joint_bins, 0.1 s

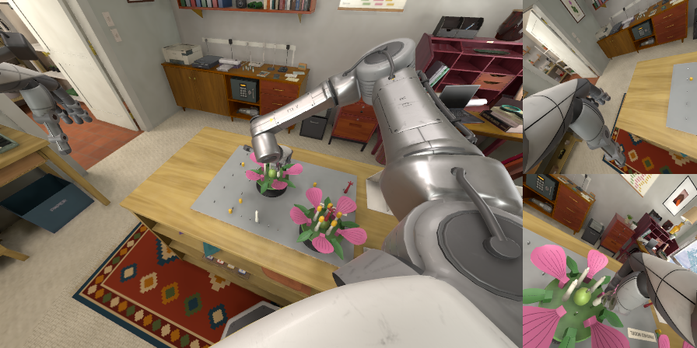R joints 90 59 -107 107 -123 86 -46, 583 -327 163, 5 -10 -99, 49 -87 11, 0, tips 17 39 134, 18 59 135, 7 49 68, -11 46 60. L joints 79 65 -45 129 74 -99 76, 587 192 483, 0 0 -100, -100 0 0, 104, tips 9 10 133, 25 -112 135, 6 -113 135, -11 -113 131. Torso joints 835. Base. Head -25 47. Camera 129 -33 694, 62 -29 -73, -42 -91 0

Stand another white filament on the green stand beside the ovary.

127 129 128 128 129 126 127 0 128 128 128 128 128 128 128 128 128 128 128 128 128 128 128 128 128 128 128 255 128 128 128 128 128 128 128 128 128 128 128 128 128 128 128 128 128 128
